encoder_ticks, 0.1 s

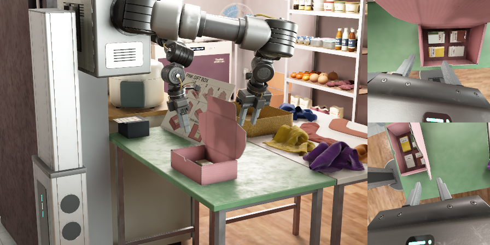R joints 79 32 -97 97 -60 -1 -116, 517 -137 229, -1 36 -93, 100 -3 -2, 39. L joints 76 20 -111 116 -69 -36 -11, 414 125 162, 21 -6 -98, -26 -97 1, 67. Torso joints 889. Base. Camera -597 -1702 707, 47 85 -24, 88 -48 0
2949,2410,946,3147,1365,2041,732,39,2910,2270,783,3371,1259,1641,1927,67,889,0,0,2048

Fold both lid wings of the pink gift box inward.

2949,2411,946,3147,1366,2041,732,39,2939,2403,778,3503,1310,1552,1658,60,889,0,0,2048
